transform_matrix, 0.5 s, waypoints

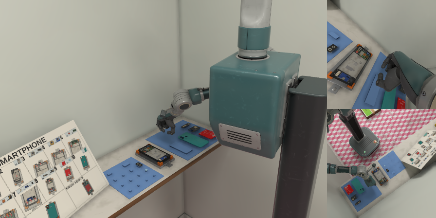R 523 -281 947, -3 -7 -100, 99 -16 -1, 8, tips 17 31 106, 18 63 108, 6 43 74, -10 40 66, -22 39 60. Base. Camera -190 711 1630, 54 -74 -41, -82 -57 -5
matrix: 0.160 0.987 -0.027 0.523 0.984 -0.162 -0.072 -0.281 -0.076 -0.015 -0.997 0.947; gripper: 0.008; thumb: 0.017 0.031 0.106; index: 0.018 0.063 0.108; middle: 0.006 0.043 0.074; ring: -0.010 0.040 0.066; little: -0.022 0.039 0.060
base: 0.000 0.000 0.000

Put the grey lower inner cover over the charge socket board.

matrix: 0.162 0.986 -0.049 0.584 0.984 -0.165 -0.062 -0.443 -0.070 -0.038 -0.997 0.963; index: 0.017 0.063 0.108; little: -0.021 0.039 0.060
